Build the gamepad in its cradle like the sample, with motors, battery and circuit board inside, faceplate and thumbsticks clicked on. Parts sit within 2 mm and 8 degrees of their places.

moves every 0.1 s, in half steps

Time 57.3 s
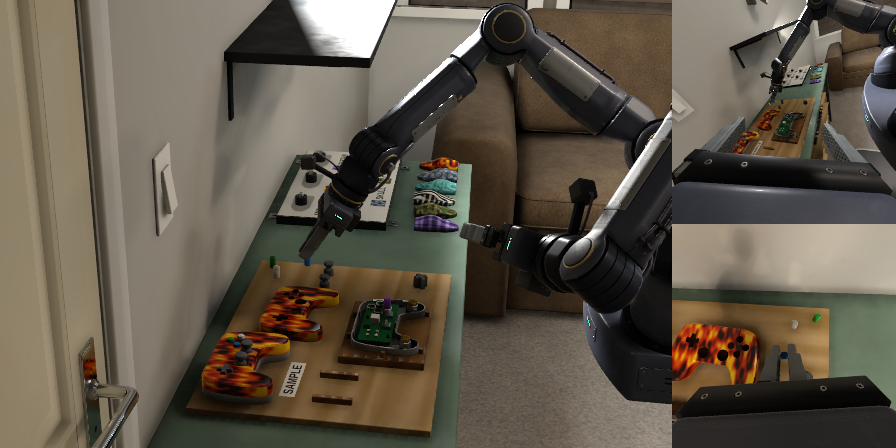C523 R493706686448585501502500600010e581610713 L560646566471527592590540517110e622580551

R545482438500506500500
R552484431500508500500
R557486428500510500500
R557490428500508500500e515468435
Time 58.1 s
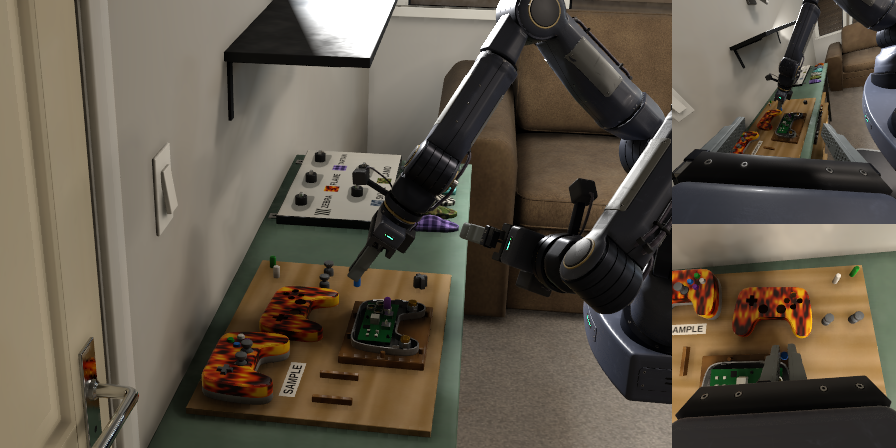C523 R515702656448585507514500599010e587596688 L559646566471526592590540517110e622580551

R547504442500508500500e507496453
R536504457500506500500
R520502478
hold
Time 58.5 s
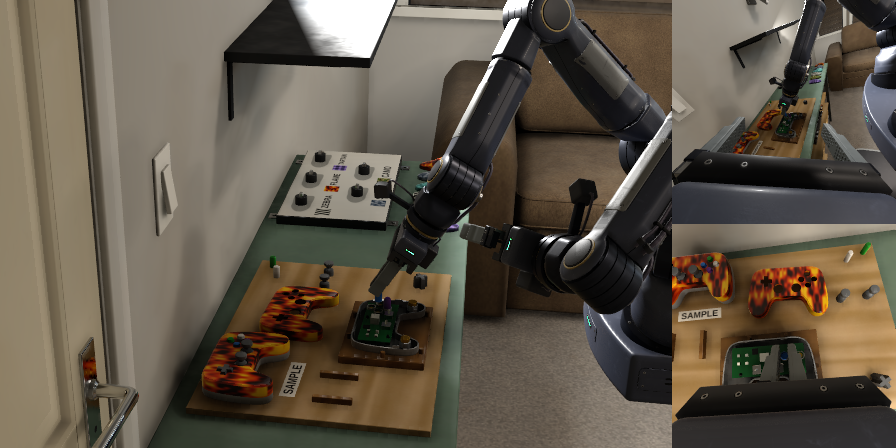C523 R522703646449585509518500598010e588596680 L560646566471526592590540517110e622580551

hold
hold
R501512501
R501526501
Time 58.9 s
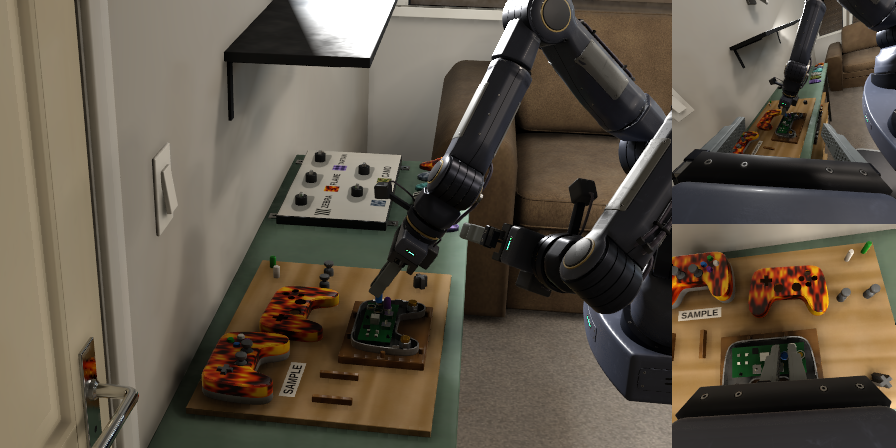C523 R522703646449585509518500598010e588596680 L560646566471527592590540517110e622580551

R501524501
R501512501
R501506501
R501504501
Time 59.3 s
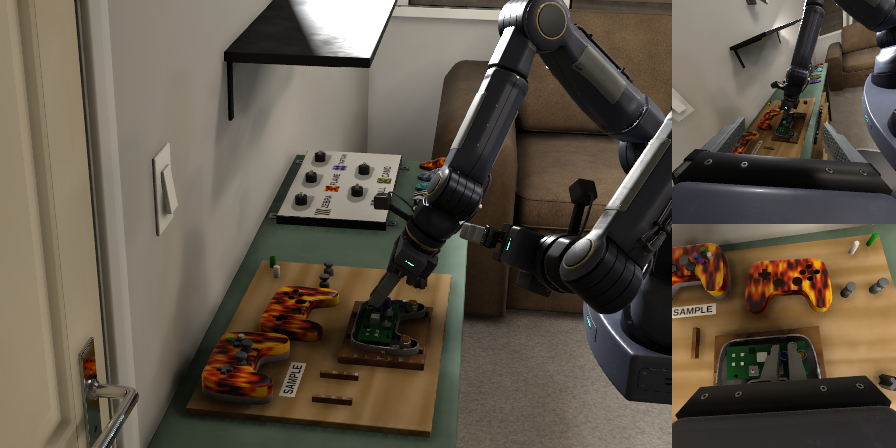C523 R522708646449585509518500598010e586598678 L559646566471526592590540517110e622580551

hold
R503500503
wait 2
R501498501500500500510
R501498501500500500507
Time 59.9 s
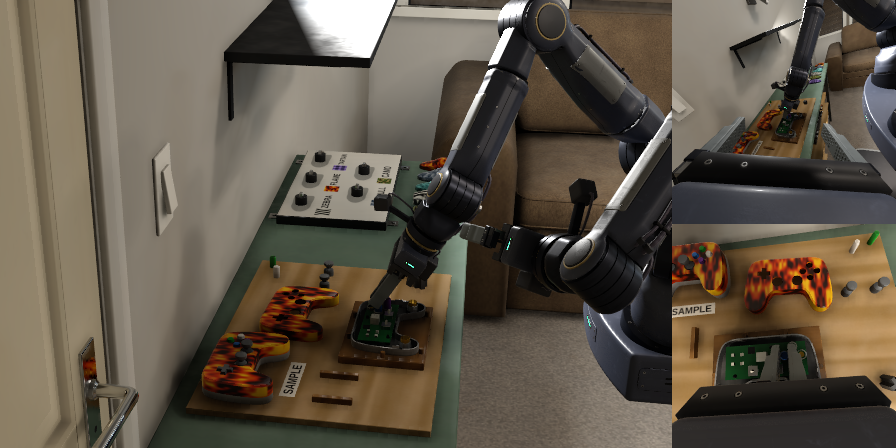C523 R522708646449585509518500598010e586598678 L560646566471526592590540517110e622580551

hold
hold
hold
hold
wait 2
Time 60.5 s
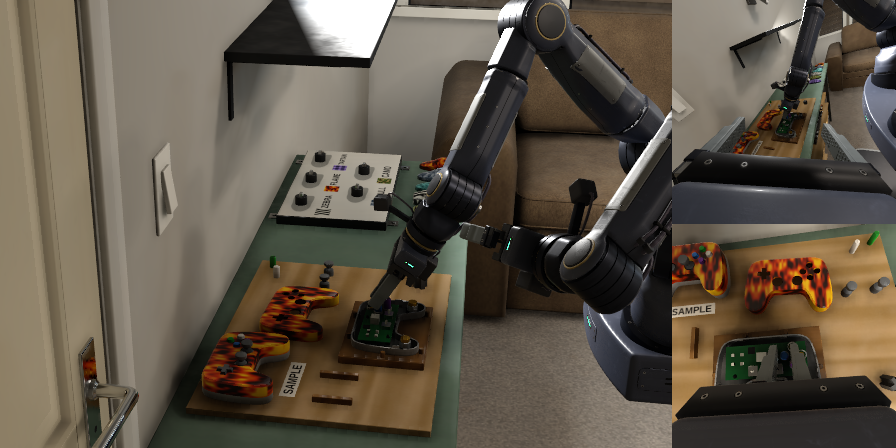C523 R522708646449585509518500598017e586598678 L559646566471526592590540517110e622580551

R503480500
R499464504500500500507
R480468525500498500500
R460484547501496501500
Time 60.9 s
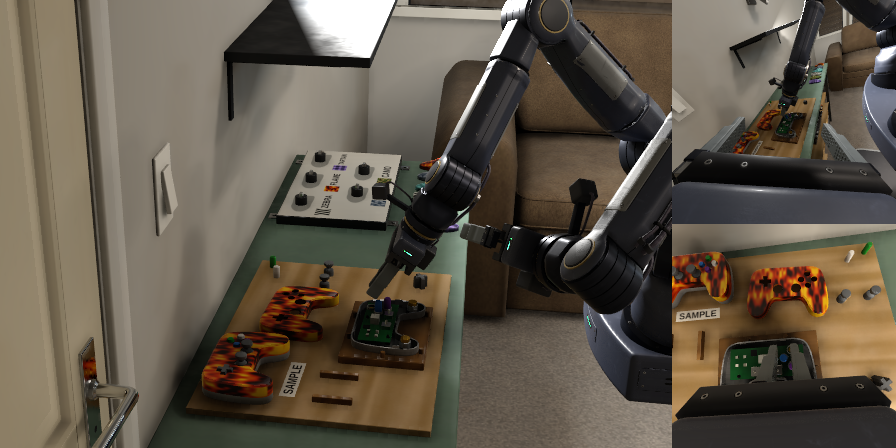C523 R520703648449585509517500599017e588596682 L560646566471526592590540517110e622580551

R445494564500496503500
R440498567499494501500
R437498570500494503500
R436500571500494503500
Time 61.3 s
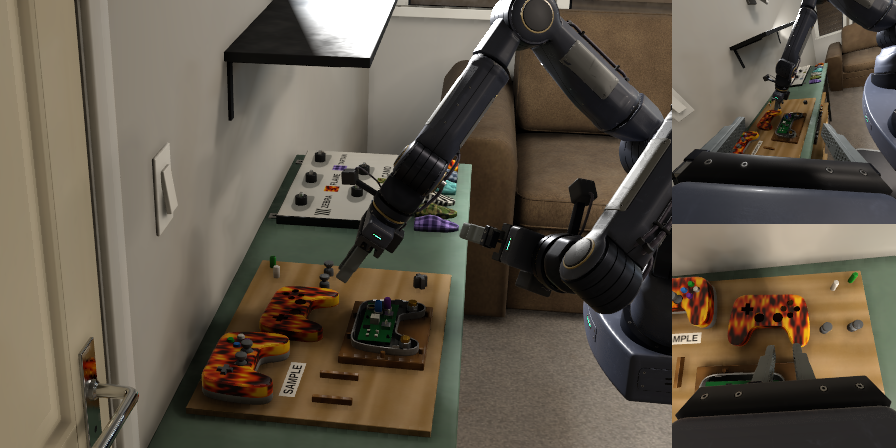C523 R509703660448585507514500599024e584600692 L559646566471526592590540517110e622580551

R437504570500494503500
R436508571500494503500
R440510570500494503500
R440512570500494503500
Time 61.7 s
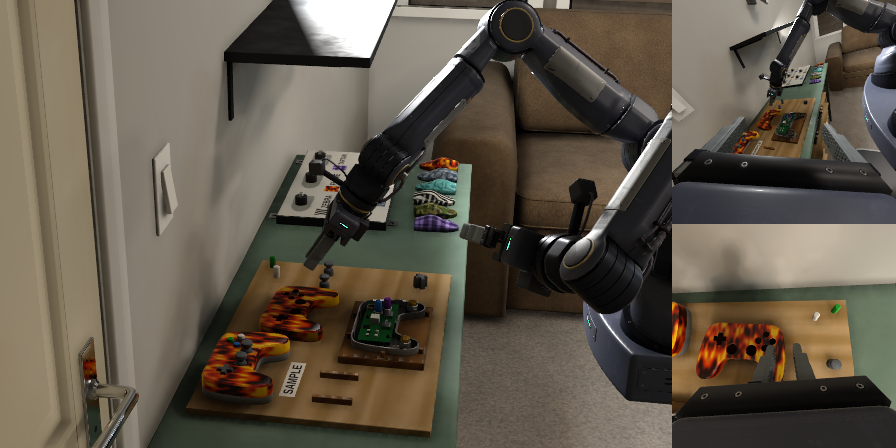C523 R495704675446584505509500600024e580608704 L559646566471527592590540517110e622580551

R438514568499494501500
R441518565499494501500
R451518558
R467512540500496503500
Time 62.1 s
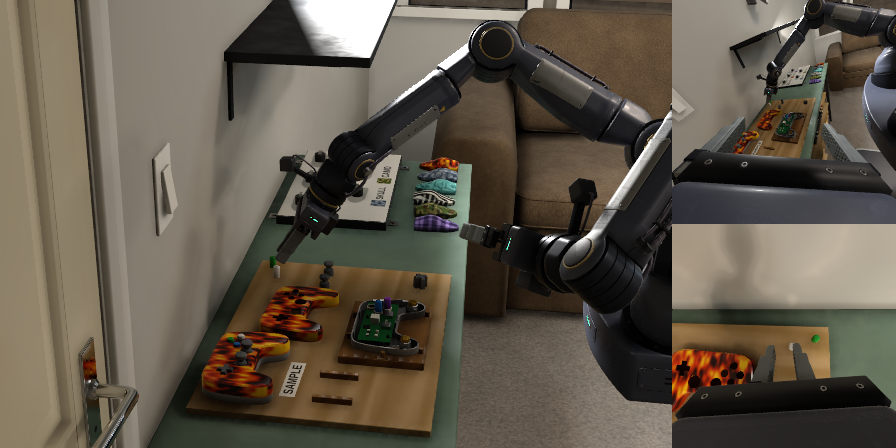C523 R481709691445584502505500600024e576620714 L559646566471527592590540517110e622580551

R483504522
R496500507
hold
hold
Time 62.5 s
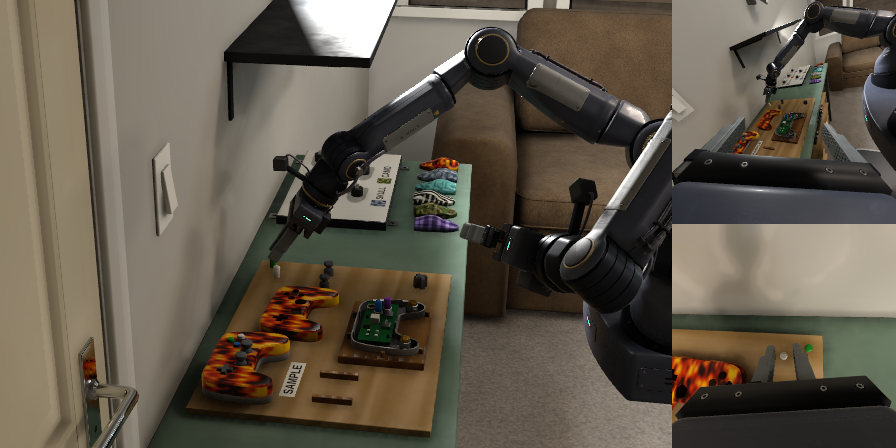C523 R478710694445583502504500600024e575622716 L560646566471527592590540517110e622580551

hold
R501498501
R500506500
R500522497
R501528499
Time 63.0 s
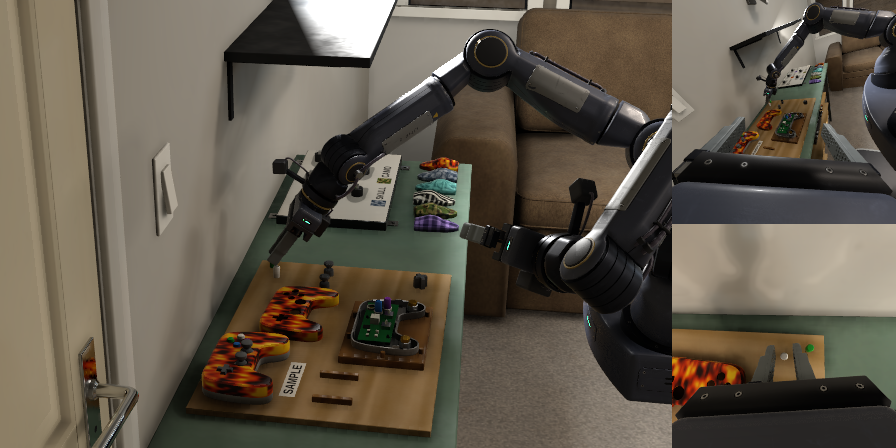C523 R478712694445583502504500600024e575624715 L560646566471527592590540517110e622580551

R503522500
R501514501
R501504501
hold
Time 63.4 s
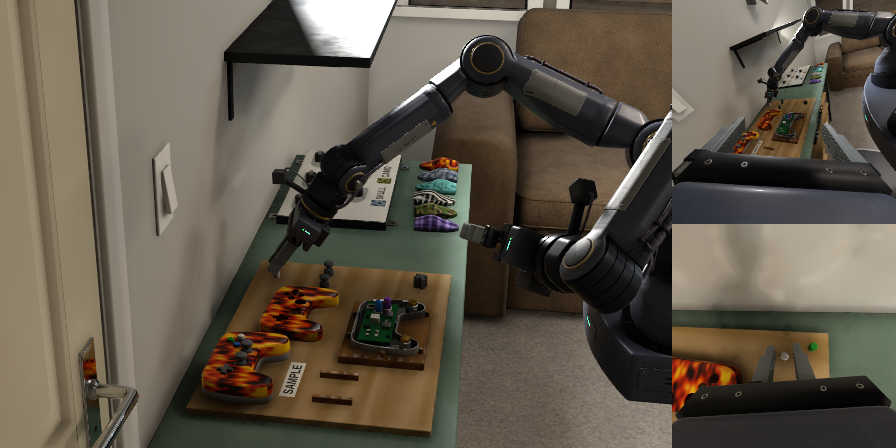C523 R478716694445583502504500600024e574625715 L559646566471527592590540517110e622580551

R503498500500500500475
R503498500
hold
hold
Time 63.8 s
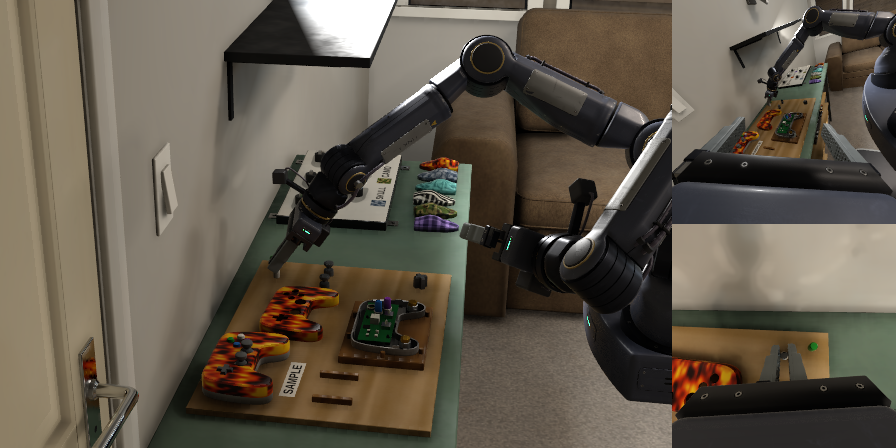C523 R478716693445583502504500600010e574625715 L560646566471527592590540517110e622580551

hold
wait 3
R501462501
R506432497
R529440477500502500500
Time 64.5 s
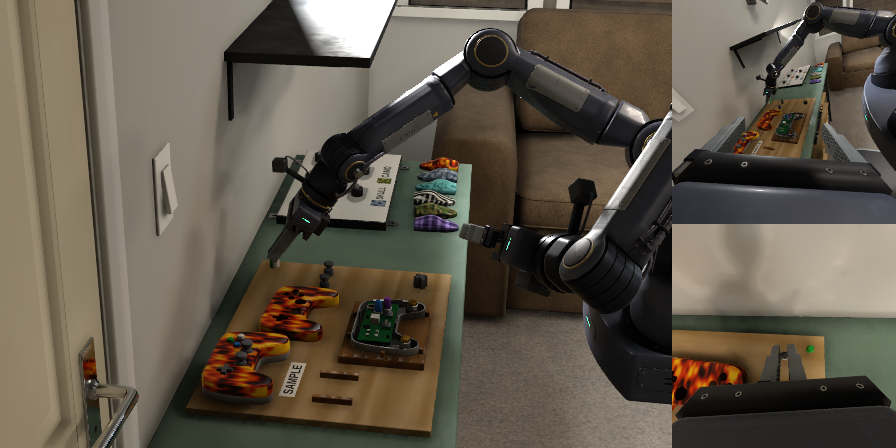C523 R478708693444583502504500600010e576621716 L559646566471527592590540517110e622580551

R554468455500506500500
R570480440500506500500e524432449
R579482434500506500500e525434442
R581486433501508499500e525442442
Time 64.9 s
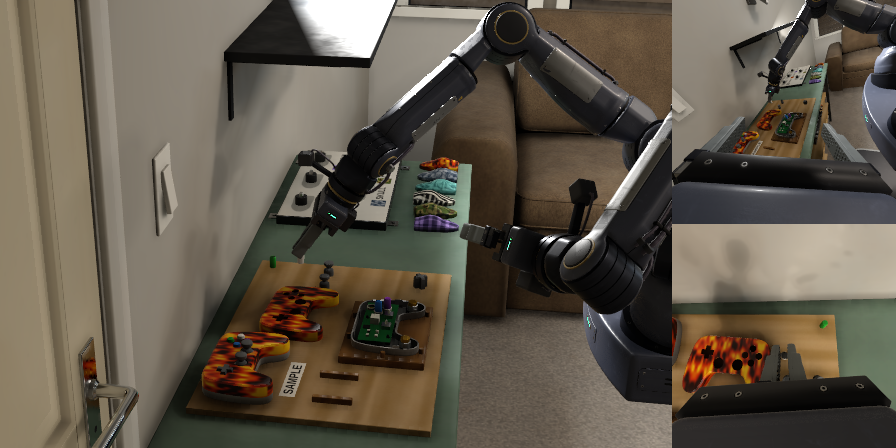C523 R491703681444583504508500600010e581607706 L560646566471526592590540517110e622580551

R583490432501508499500e527450441
R580494432500508500500e527458441
R581498431499508499500e525464442
R580502432499508499500
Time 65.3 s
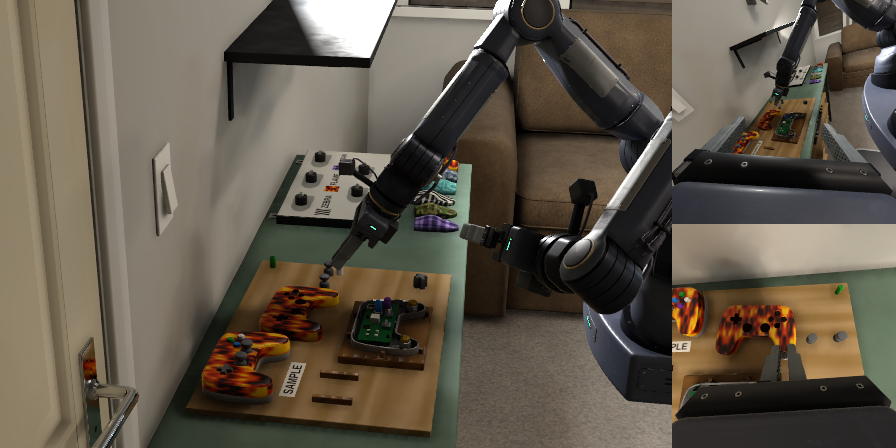C523 R508701666445583507513500599010e587597693 L560646566471526592590540517110e622580551

R580506432500506500500
R566506444500506500500
R552506460
R529504480
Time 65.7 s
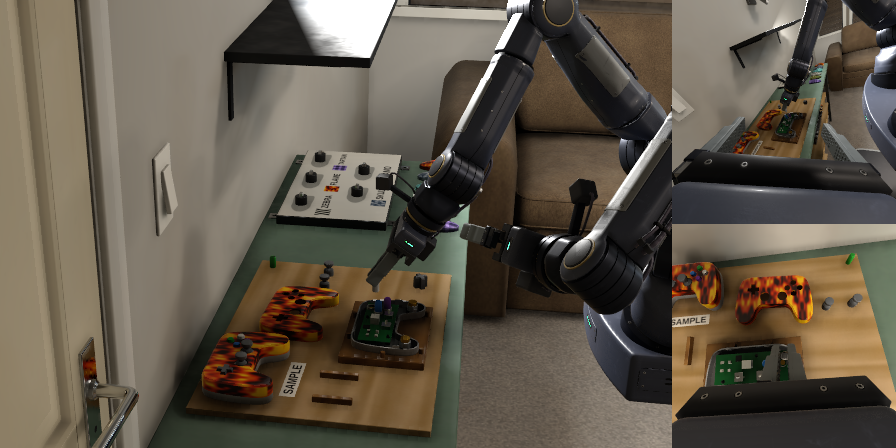C523 R522703653445583510518500598010e590594683 L560646566471526592590540517110e622580551

hold
hold
hold
R503512500
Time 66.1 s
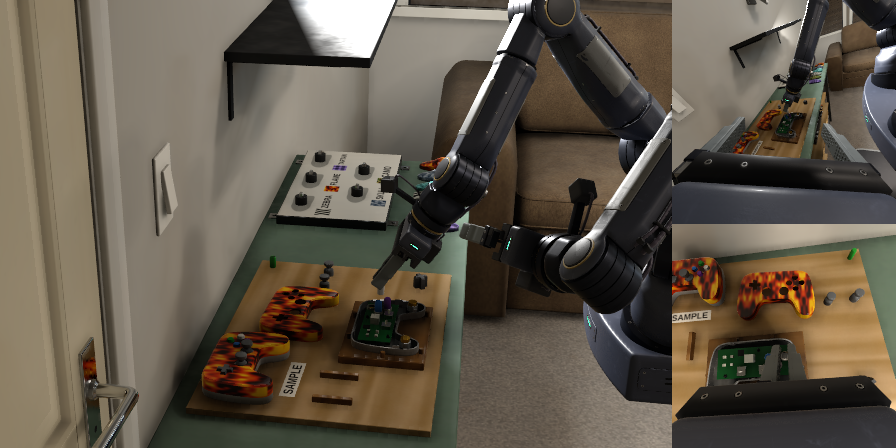C523 R523703652445583510518500598010e591593682 L559646566471527592590540517110e622580551

R503526500
R501524501
R501512501
R501506501
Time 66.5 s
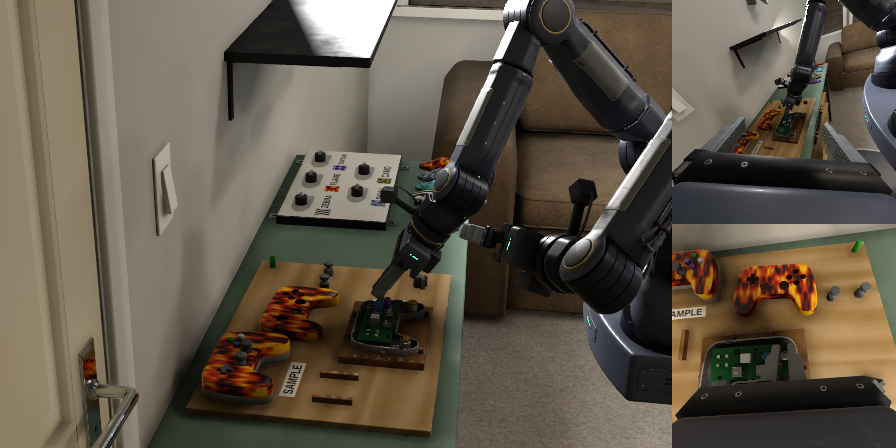C523 R523708652445583510518500598010e588596680 L559646566471527592590540517110e622580551

R501504501
hold
hold
hold
R501498501500502500510
